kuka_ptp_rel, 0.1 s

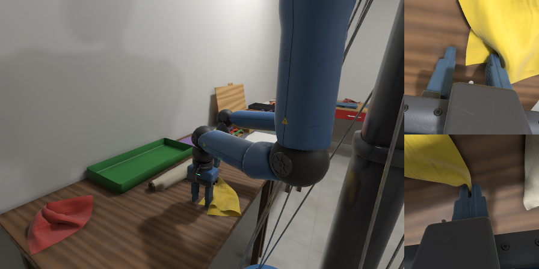R joints -12 -8 95 20 -83 -80, 374 -77 33, 0 34 -94, 100 0 0, 3. L joints -26 -14 99 0 -86 -64, 316 103 15, -1 0 -100, -100 0 1, 41. Torso joints 777. Base. Camera -2 626 456, 50 -80 -32, -84 -54 4

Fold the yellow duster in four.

R: GRIP(2.2)
L: PTP_REL {A1 0.02, A2 0.08, A3 -0.41, A4 0.00, A5 0.33, A6 -0.02}
